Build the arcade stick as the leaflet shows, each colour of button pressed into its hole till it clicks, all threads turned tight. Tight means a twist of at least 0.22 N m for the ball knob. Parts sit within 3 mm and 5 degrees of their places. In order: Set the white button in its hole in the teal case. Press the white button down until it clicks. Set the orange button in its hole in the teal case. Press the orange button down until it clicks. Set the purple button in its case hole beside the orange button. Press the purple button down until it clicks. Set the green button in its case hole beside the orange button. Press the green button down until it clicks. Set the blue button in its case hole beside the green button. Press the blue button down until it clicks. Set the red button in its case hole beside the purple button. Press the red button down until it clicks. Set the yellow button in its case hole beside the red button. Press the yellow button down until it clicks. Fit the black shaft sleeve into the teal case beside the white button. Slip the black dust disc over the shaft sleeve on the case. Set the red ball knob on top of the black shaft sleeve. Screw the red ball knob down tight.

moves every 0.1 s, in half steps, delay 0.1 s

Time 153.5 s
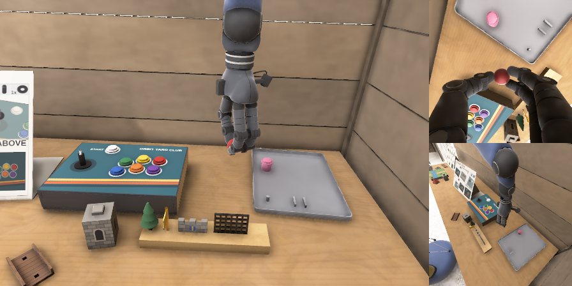C528 R509578402501600501545500411022t500477676i515522677m485522678e413439390

R395482495499468502500
R395492495498466501500
R391496498500466500500
R391500496501466502500
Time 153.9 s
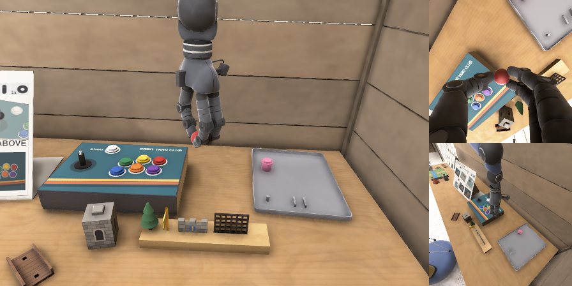C528 R487575402501600501565500424022t500477676i515522677m485522678e391438387

R395500495499468502500t500513496
R395500495498468501500e411498473
R393500495500466500500e408496468
R393498495500466500500e407498464
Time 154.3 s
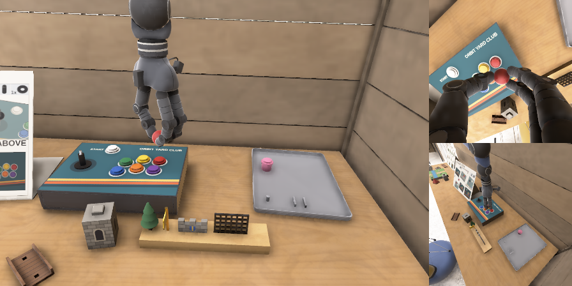C528 R464576401500600500582500442022t500477676i515522677m485521678e370437381

R395498496500468500500t500512496i500490497m500489497e410500461
R393500497499466502500m500490497
R393500495499466502500
R395498495500468500500t500511496i500491497
